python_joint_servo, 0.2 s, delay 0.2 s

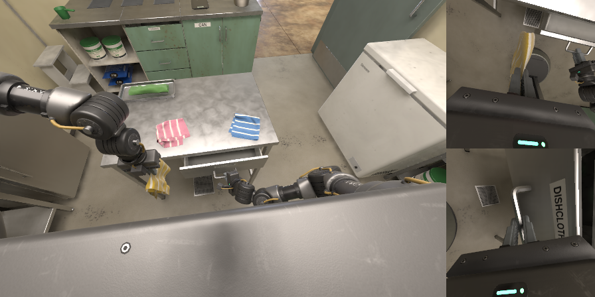R joints 28 23 -106 90 36 -49 -21, 403 -59 727, 64 28 -71, 74 2 67, 12. L joints 96 32 -116 136 -70 -13 11, 359 224 992, 0 0 -100, 0 -100 0, 4. Torso joints 856. Base. Head -7 60. Camera 117 -8 1535, 49 -6 -87, -12 -99 0
right.servo_j([0.492, 0.396, -1.847, 1.570, 0.634, -0.851, -0.367])
right.gripper.move(0.012)
left.servo_j([1.668, 0.563, -2.028, 2.382, -1.223, -0.229, 0.190])
left.gripper.move(0.004)
torso.move(0.856)
base.move(0.000, 0.000, 0.000)
head.move(-0.122, 1.050)

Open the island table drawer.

right.servo_j([0.436, 0.396, -1.908, 1.620, 0.797, -0.866, -0.480])
right.gripper.move(0.006)
left.servo_j([1.668, 0.562, -2.028, 2.385, -1.224, -0.230, 0.192])
